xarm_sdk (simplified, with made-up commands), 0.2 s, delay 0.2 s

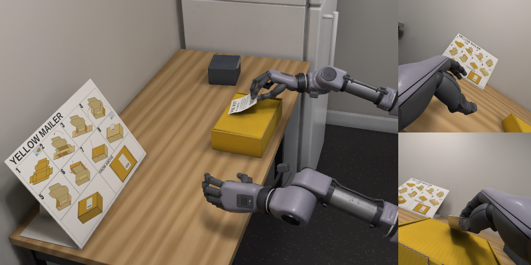R 556 -194 983, 70 42 -58, 64 0 77, 0, tips 15 41 123, 21 52 125, 5 56 124, -12 43 55, -28 40 51. L 527 229 990, 59 -74 -31, -80 -58 -15, 72, tips 15 -3 124, 25 -91 125, 5 -90 125, -15 -91 122, -37 -89 109. Base. Camera 199 1147 1809, 32 -76 -57, -94 -35 -7
right.set_servo_cartesian([556.1, -194.1, 983.5, 127.1, -15.5, 109.6])
right.set_gripper_position(0)
right.move_thumb(15.2, 41.5, 123.4)
right.move_index(20.8, 51.9, 125.0)
right.move_middle(5.0, 55.9, 124.5)
right.move_ring(-11.8, 43.3, 55.5)
right.move_little(-27.7, 39.8, 50.9)
left.set_servo_cartesian([527.1, 229.1, 990.4, -154.7, -69.7, -78.1])
left.set_gripper_position(641)
left.move_thumb(14.6, -3.3, 124.1)
left.move_index(24.5, -90.8, 125.1)
left.move_middle(5.0, -90.5, 125.1)
left.move_ring(-14.7, -90.6, 121.5)
left.move_little(-36.8, -88.7, 109.2)
base.move(0.0, 0.0, 0.0)

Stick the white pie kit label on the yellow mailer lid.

right.set_servo_cartesian([537.5, -193.9, 953.3, 129.7, -16.7, 109.4])
right.move_thumb(17.1, 47.4, 121.4)
right.move_index(20.0, 46.0, 122.8)
right.move_middle(5.0, 54.2, 123.5)
right.move_ring(-11.6, 42.7, 55.6)
right.move_little(-27.3, 39.1, 51.5)
left.set_servo_cartesian([527.0, 229.2, 990.4, -154.7, -69.7, -78.2])
left.set_gripper_position(644)
left.move_thumb(14.1, -3.0, 123.8)
left.move_index(24.7, -91.0, 124.9)
left.move_middle(5.0, -90.7, 125.1)
left.move_ring(-14.7, -90.8, 121.5)
left.move_little(-37.5, -90.0, 108.5)
base.move(0.0, -0.1, 0.0)
